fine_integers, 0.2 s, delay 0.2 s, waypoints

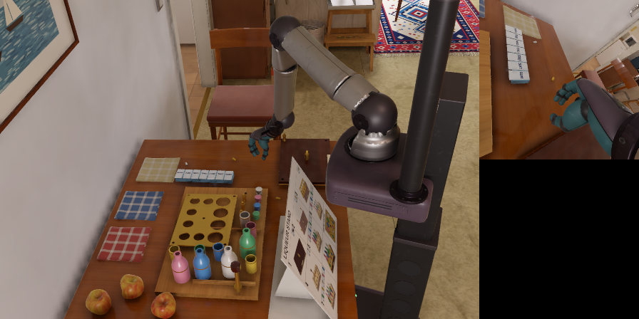R 497 -261 85, 0 1 -100, 90 -43 0, 26, tips 15 26 124, 24 67 125, 6 67 125, -10 41 66, -22 39 59. Base. Camera -72 1106 1200, 34 -72 -61, -92 -38 -7
49675,-26129,8516,-26549,-16682,-84,2623,1528,2590,12390,2369,6736,12503,649,6692,12535,-986,4051,6570,-2172,3889,5941,0,0,0

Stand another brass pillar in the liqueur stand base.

49442,-14398,8364,-27660,-14899,-51,2612,1537,2543,12386,2377,6710,12513,651,6685,12538,-991,4035,6496,-2132,3912,5861,-28,0,1
